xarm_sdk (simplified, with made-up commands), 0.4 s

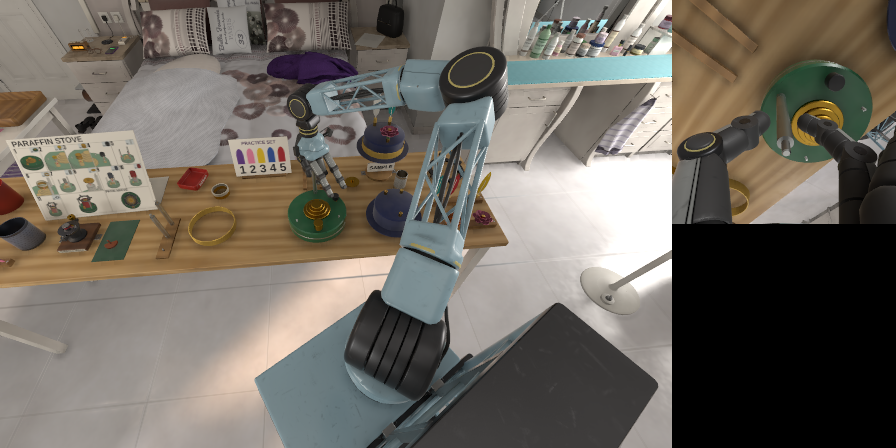R 690 -219 152, -6 0 -100, -99 -14 6, 31, tips 0 -28 176, 30 125 157, 0 26 178, -30 124 157. Base. Camera 2 160 871, 50 -35 -79, -57 -82 0
arm.set_servo_cartesian([689.6, -218.6, 151.6, 176.8, 0.4, -82.1])
arm.set_gripper_position(172)
arm.move_thumb(0.0, -28.2, 175.5)
arm.move_index(30.3, 124.8, 156.9)
arm.move_middle(0.0, 25.9, 178.1)
arm.move_ring(-30.3, 124.4, 156.9)
base.move(0.0, 0.0, 0.0)

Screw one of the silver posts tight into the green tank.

arm.set_servo_cartesian([689.7, -218.7, 151.5, 176.8, 0.4, -82.2])
arm.set_gripper_position(102)
arm.move_thumb(0.0, -22.2, 175.5)
arm.move_index(30.3, 124.7, 157.0)
arm.move_middle(0.0, 17.9, 178.1)
arm.move_ring(-30.3, 124.1, 157.5)
